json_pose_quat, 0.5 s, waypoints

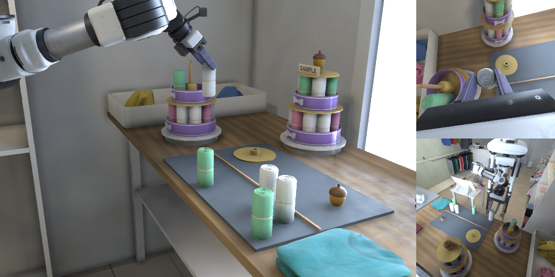R 839 -25 283, 64 -17 -75, -24 -97 1, 40. Base. Camera 33 -964 449, 62 72 -31, 76 -65 0
{"arm": {"position": [0.839, -0.025, 0.283], "rotation": [0.050, 0.928, -0.111, 0.351], "gripper": 0.040}, "base": [0.000, 0.000, 0.000]}

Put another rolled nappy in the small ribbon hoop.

{"arm": {"position": [0.924, 0.104, 0.308], "rotation": [0.023, 0.934, -0.043, 0.355], "gripper": 0.030}}
